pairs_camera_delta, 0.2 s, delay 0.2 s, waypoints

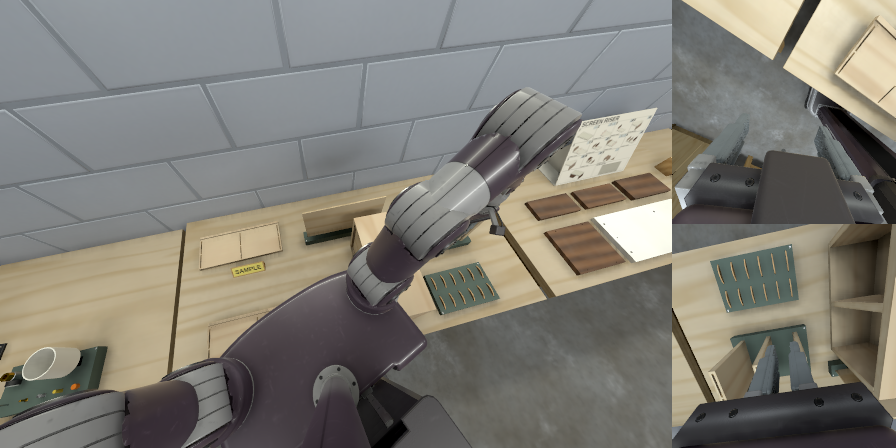R 394 18 710, 1 56 83, -97 21 -13, 19. L -474 491 466, 0 50 87, 82 -49 28, 94. Base. Head -34 60. Camera 1674, 0 -50 -87

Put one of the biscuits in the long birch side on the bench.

R: position x=+82 y=+96 z=+36 rotation rx=-0.3 ry=+0.7 rz=-0.3 | L: position x=+0 y=+0 z=+0 rotation rx=-0.2 ry=+0.2 rz=+0.3 | base forward=+0 left=+0 turn_left=+0.0
